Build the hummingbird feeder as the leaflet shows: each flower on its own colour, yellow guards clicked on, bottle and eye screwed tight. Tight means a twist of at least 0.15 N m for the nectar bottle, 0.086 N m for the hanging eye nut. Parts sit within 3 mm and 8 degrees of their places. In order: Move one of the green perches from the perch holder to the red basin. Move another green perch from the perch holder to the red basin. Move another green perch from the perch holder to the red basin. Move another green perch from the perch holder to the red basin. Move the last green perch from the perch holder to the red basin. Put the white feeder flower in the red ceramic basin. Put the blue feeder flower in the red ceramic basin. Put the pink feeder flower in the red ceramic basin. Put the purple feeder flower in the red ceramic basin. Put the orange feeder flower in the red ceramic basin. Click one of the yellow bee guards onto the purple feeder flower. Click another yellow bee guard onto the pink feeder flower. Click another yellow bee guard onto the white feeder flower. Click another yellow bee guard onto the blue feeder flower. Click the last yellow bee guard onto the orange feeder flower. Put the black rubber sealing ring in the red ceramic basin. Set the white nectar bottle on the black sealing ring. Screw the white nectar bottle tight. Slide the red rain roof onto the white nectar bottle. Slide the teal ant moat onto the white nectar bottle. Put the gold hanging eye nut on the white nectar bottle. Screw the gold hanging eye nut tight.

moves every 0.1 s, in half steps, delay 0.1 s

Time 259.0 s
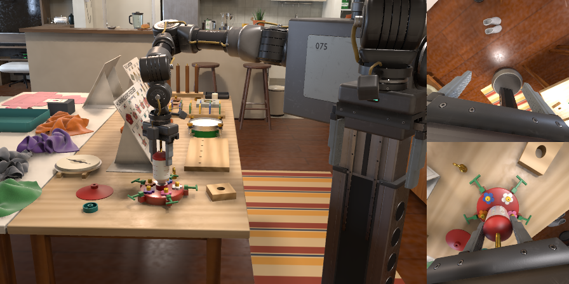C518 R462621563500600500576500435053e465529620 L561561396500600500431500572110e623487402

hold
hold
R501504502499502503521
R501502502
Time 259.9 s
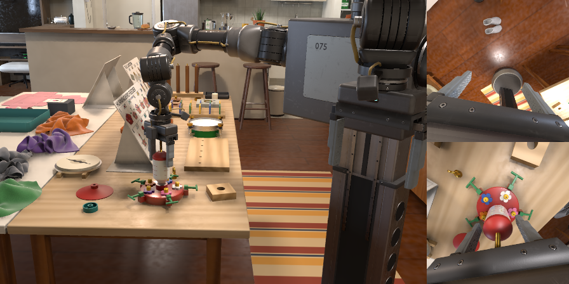C518 R462621563500600499571500430074e465529620 L561561396500600500431500572110e623487402

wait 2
R501486502
R501470502e497482490
R503458501
R504454503
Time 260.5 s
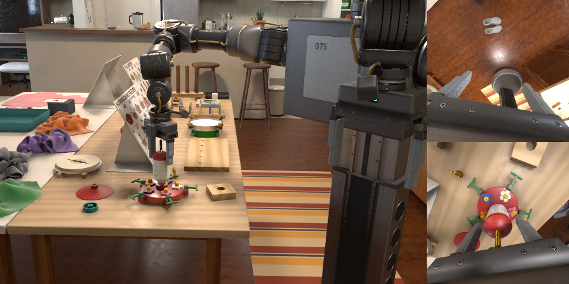C518 R461618563500600499571500430074e466527621 L561561396500600500431500572110e623487402

R504452503
R501446502500500500464
R497434502e500466491
R486426503502498499500e499456489
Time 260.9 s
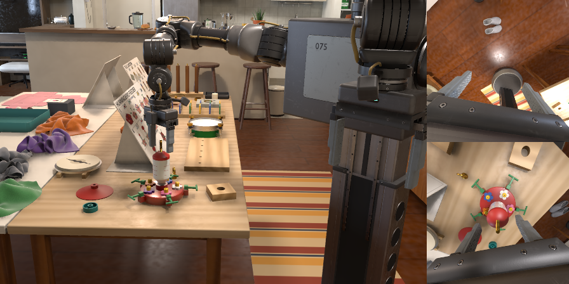C518 R461606563499600499571500430070e467522623 L561561396500600500431500572110e623487402

R445442508502492499500e497460486
R404472513502484499500e491474475
R379506517500480500500e484488463
R375534518501478502500e476494449
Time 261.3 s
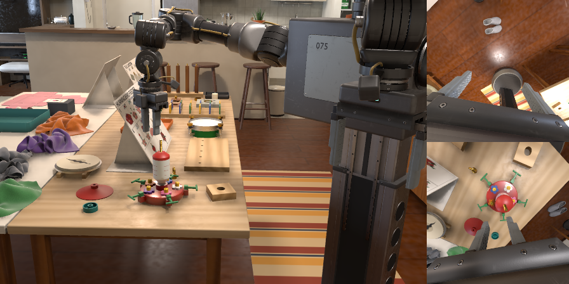C518 R448596564500600499576499435038e467517622 L561561396500600500431500572110e623487402

R385562516501478502500
R396580515501476502500
R407594513501476502500
R413600512500478504500e468548422
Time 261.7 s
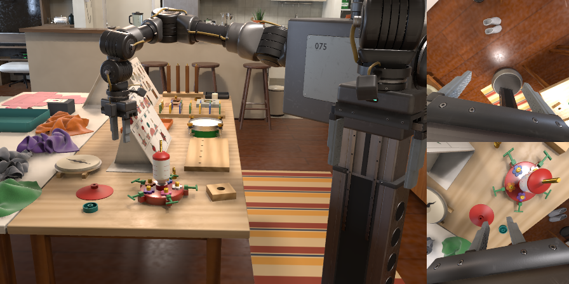C518 R425608567501600500586499448038e462520611 L561561396500600500431500572110e623487402

R422606512500478504500e469566421
R431604511499480503500e474574416
R446592510499484503500
R461580508499490503500
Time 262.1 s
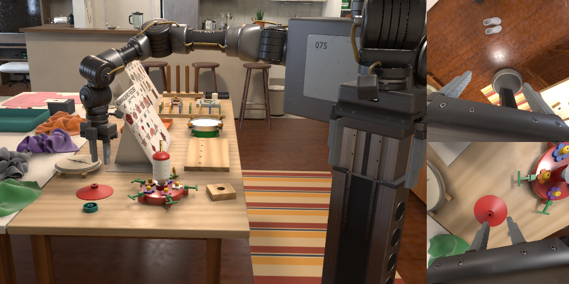C518 R409628569501600500592499461038e457532597 L561561396500600500431500572110e623487402

R480558505
R495542503501498502500
R504524503
R504514503
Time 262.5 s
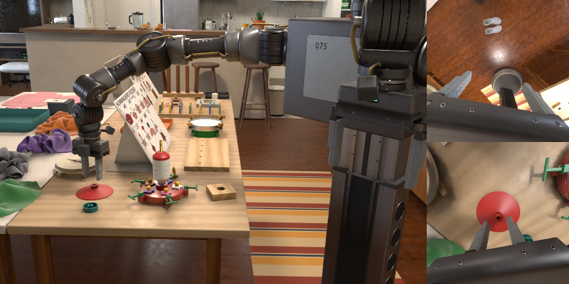C518 R405639569501600500593499464038e457539592 L561561396500600500431500572110e623486402

hold
hold
hold
hold
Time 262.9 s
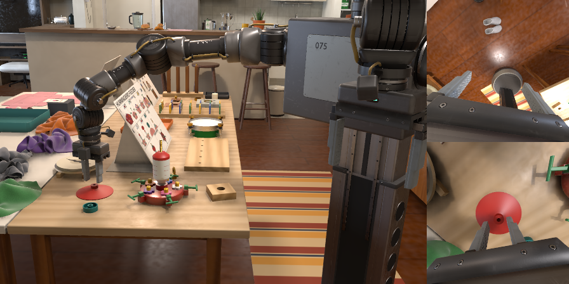C518 R405640569500600500593500464038e457539592 L561561396500600500431500572110e623486402

R505500502
hold
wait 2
R507512501
R510524501
